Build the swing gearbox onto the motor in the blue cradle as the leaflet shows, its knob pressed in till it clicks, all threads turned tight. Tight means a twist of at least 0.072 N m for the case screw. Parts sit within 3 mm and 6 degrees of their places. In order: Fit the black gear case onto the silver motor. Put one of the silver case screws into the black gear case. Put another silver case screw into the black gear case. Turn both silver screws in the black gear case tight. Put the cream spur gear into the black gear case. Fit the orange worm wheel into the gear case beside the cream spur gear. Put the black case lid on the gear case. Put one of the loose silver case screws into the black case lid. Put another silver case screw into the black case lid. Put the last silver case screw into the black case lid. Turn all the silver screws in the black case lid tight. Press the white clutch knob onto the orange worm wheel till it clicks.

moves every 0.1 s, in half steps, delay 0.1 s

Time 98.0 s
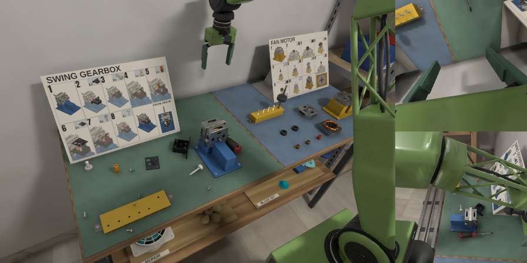C542 R528612475500600500411500455104e587503387

hold
R500494500
R500480500e500482500
R500466500e500464500
R500460500e498458501
R500466500e498462501
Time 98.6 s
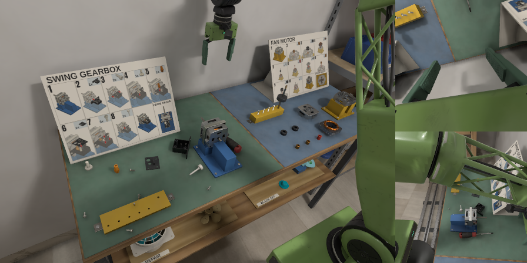C542 R528607475500600500411500455104e587499387

R500478500e498474501
hold
hold
hold
hold
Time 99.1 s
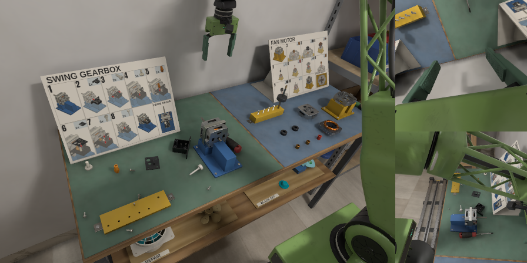C542 R528603475500600500411500455104e587493387

hold
B500498500
B500492500
B501483500
B501472500
B500463501
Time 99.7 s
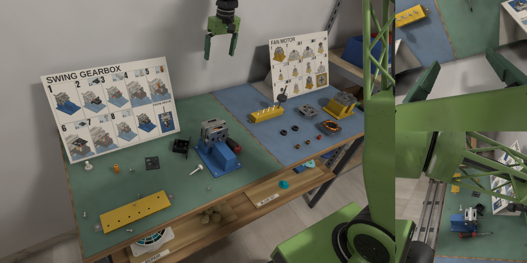C542 R531603477500600500411500455104e590493389

B501456501
B502449501
B502444501
B501440501
B501438501
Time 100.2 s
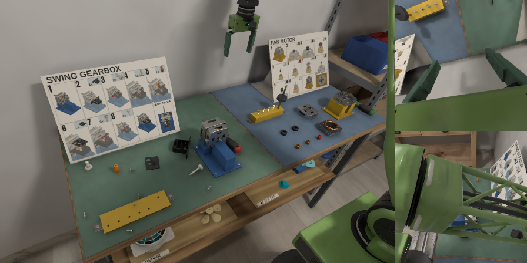C542 R553603489500600500411500454104e612493401

B502437501
B501438501
B501440501
B502443501
B501449500
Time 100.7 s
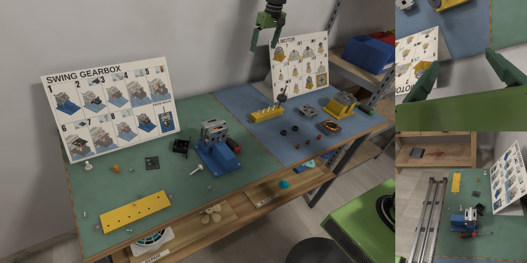C542 R583603505500600500411500454104e642493417

B500456500
B501463501
B501471501
B500481500
B500491500
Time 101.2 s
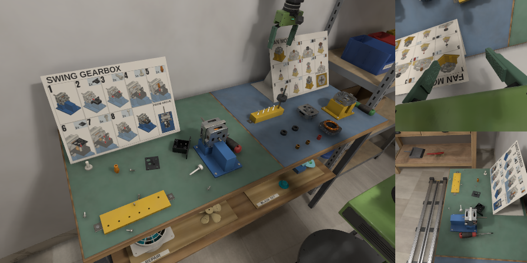C542 R603603516500600500411500454104e662493428

B500498503
B500500510
B500500520
B500500531
B500500540
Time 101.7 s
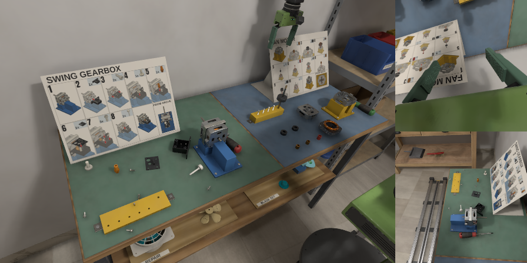C542 R599603513500600500413500451104e662493427

B500500549
B500499557
B500499563
B500500569
B500500573
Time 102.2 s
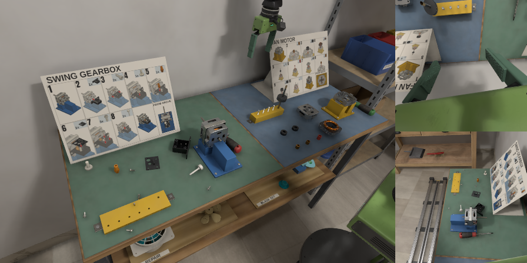C542 R570603487500600500424500435104e647493415

B500500577
B500500578
B500500579
R500500500 B500500578
B500500575
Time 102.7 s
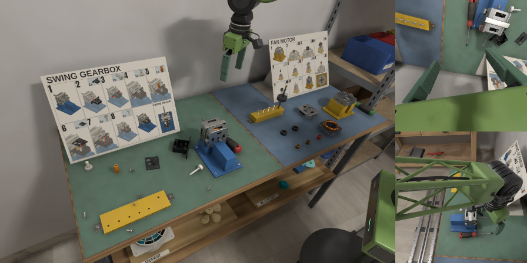C542 R535603438500600500446500416104e631493392

B500500572
B500500567
B500500561
B500500554
B500500546
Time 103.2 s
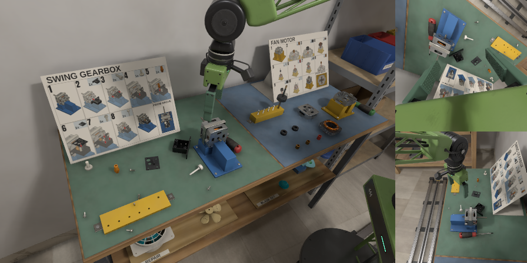C542 R518603386500600500470500404104e622493367

B500500537
B500500527
B500500517
hold
hold
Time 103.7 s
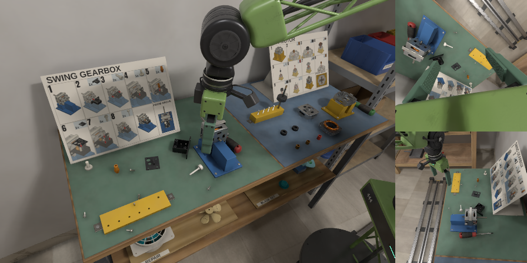C542 R515603360500600500483500401104e621493355

hold
hold
hold
R493522520500520500464
R485546541500544500500
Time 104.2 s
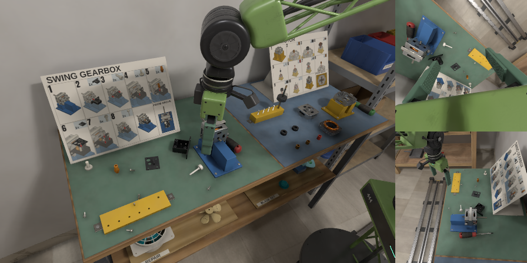C542 R515603361500600500481500402104e621493355

R479560555500566500500
R480560556500582500500
R481556553500586500500
R482552548500586500500
R483548543501586502500
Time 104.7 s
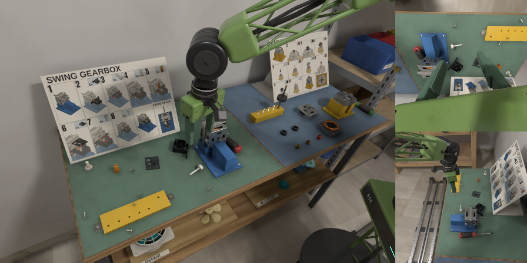C542 R509619375500600500422500437068e611499362

R485546544500586500500
R485544541500586500500
R486542539502586499500
R486544539500586500500
R484546540501586502500
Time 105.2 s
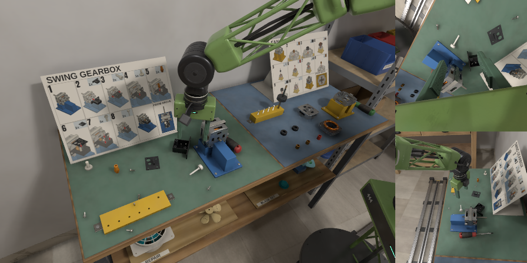C542 R505632386501600500401501515068e602506368

R485544541501586502500
R483544543500584500500
R485546544500584500500
R483550545500586500500
R483552550500584500500
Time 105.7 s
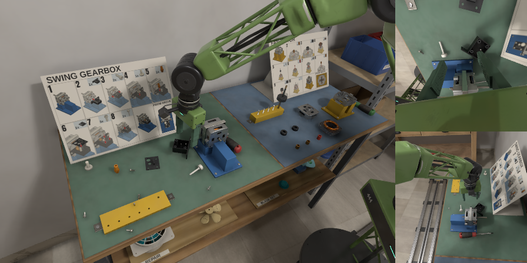C542 R501644398500600500443500582068e594514376

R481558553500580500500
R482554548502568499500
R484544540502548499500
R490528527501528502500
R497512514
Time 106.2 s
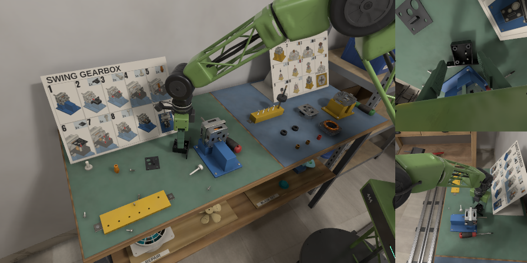C542 R496658411501600500501500600068e584524385

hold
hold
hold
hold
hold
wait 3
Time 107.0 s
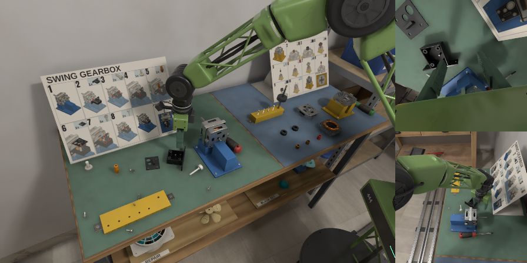C542 R496659412500600500504500600068e584525386

R495488480
R489480458500498500500
R485486444500496500500
R483502445500494500500
R486512453
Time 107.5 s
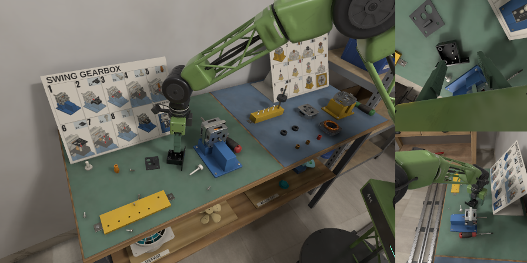C542 R494656402500600500502500600068e584524381

R491516466500498500500
R497512483
hold
hold
hold
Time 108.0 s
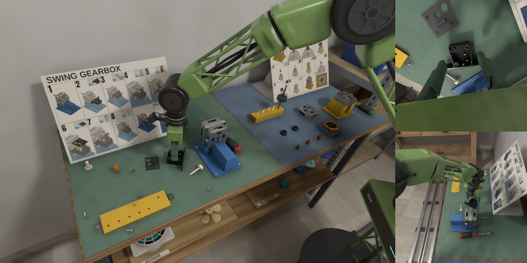C542 R492659396500600500500500600068e582525377

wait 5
R499522498
R500542500
R498544501
R500528500
R500518500
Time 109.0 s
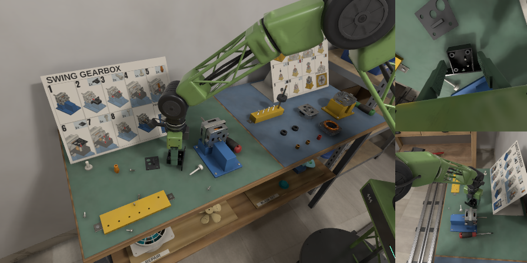C542 R492666396500600500500500600068e579528378

R500516500
R500510500
hold
hold
R500500500500500500460
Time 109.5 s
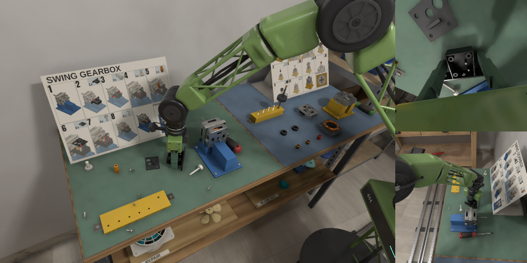C542 R492669396500600500500500600068e577530378

R500500500500500500460
R500500500500500500460
R500500500500500500460
R500500500500500500490
R500500500500500500490
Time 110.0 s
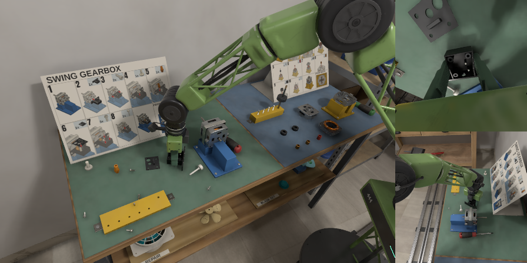C542 R492669396500600500500500600049e577530378

R500490500500500500490
R500472500
R500460500
R500460500
R500472500
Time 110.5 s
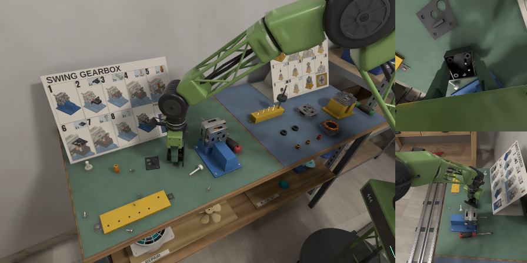C542 R492663396500600500500500600048e579527377

R500486500
hold
hold
hold
hold
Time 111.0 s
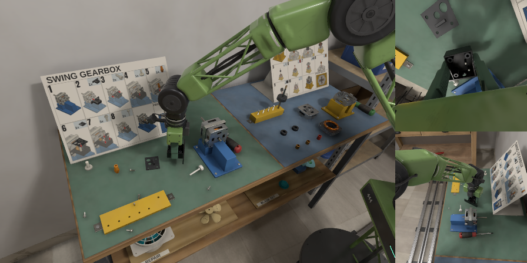C542 R492660396500600500500500600048e581525377

hold
hold
hold
R518478499500488500500
R539454495500472500500
R558428491500450500500
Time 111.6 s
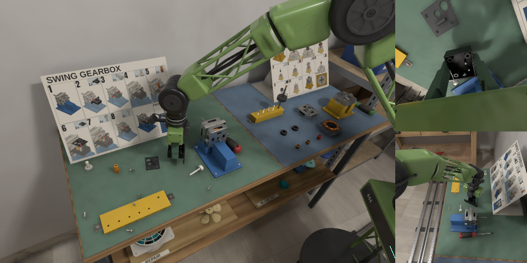C542 R493659396500600500496500600048e582524377

R565420491500432500500
R565418491500426500500
R560426492499424498500
R559438493501422497500
R559440493500422500500
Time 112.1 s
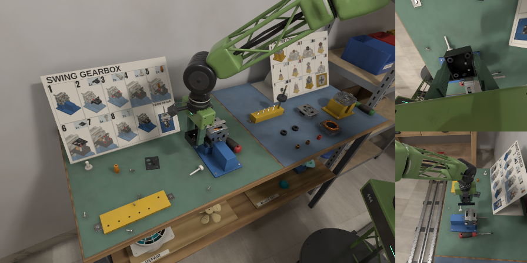C542 R510638394499600500439500579048e602507373

R565448491500424500500
R569460491499424498500
R574476491499422498500
R578500490500422500500
R573528489500424500500
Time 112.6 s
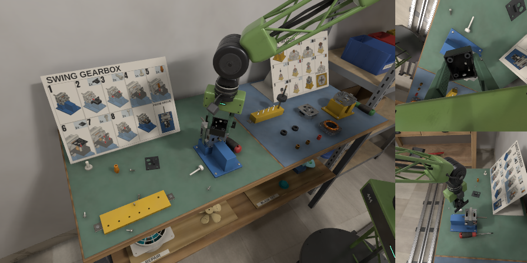C542 R528626392499600500401499517048e620495370

R547562493500428500500
R521584497499438498500
R506582499499454498500
R502564499500468500500
R500544500501484502500
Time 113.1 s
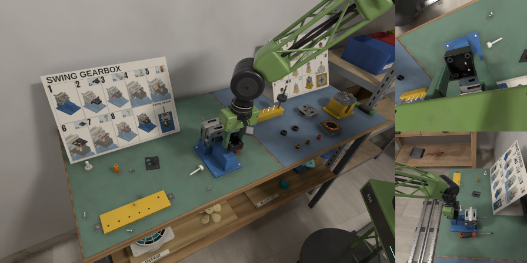C542 R540642390500600499410499457048e618496371

R498530501500494500500
R500514500
hold
hold
hold
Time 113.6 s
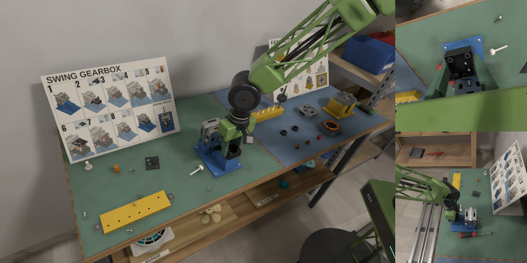C542 R540650390500600499413499450048e613499373

hold
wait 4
R494502501
R486504504
R486506508
R489502513
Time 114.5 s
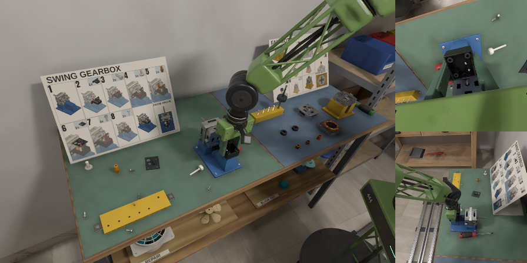C542 R538650390500600499413499450048e612500373

R491500520
R490500522
R489500521
R490500518503502501500
R492500514
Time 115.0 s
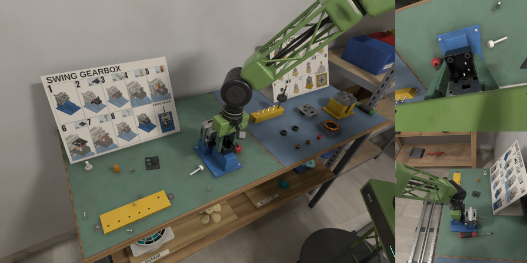C542 R535650396500600499413499450048e610501376

R495500510
R497500507
hold
hold
hold
R500500500500498500516
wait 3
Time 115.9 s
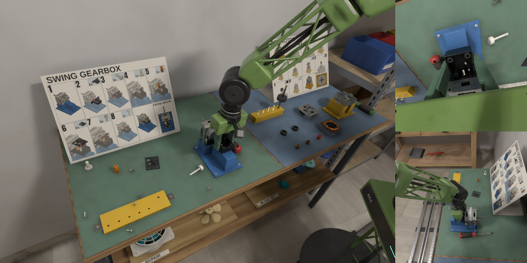C542 R534650397500600500413500450048e610502377

hold
hold
R500494500
R500470500
R492448495500496500460
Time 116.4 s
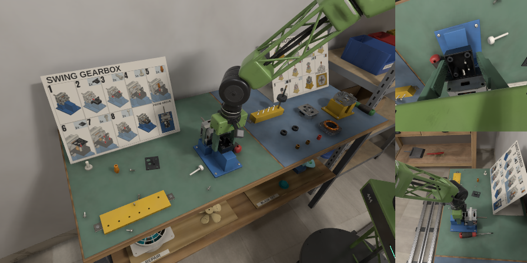C542 R534650397500600500413500450064e610502376

R459454474500470500460
R423476453500440500460
R411500444500422500469
R417510447500414500500
R423518453500412500500
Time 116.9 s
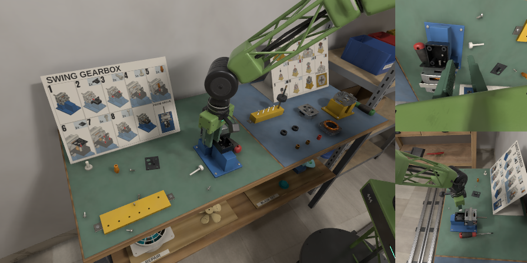C542 R520641389500600500439500421021e607503371

R429522456500414500500
R433522458498414501500
R434524460498412501500
R437528461500412500500
R437530461501412502500
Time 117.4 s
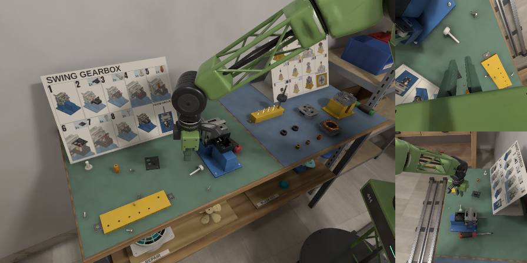C542 R501647377501600499518499402018e592514365

R438532463501412502500
R437532461500412500500
R430536458500414500500
R427540455498416501500
R431538455498426501500
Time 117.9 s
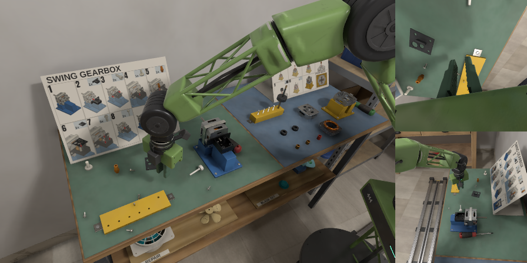C542 R483656366501600500585500448018e577527359

R437534461499438503500
R447526466499456503500
R461520477500474500500
R479510489500488500500
hold
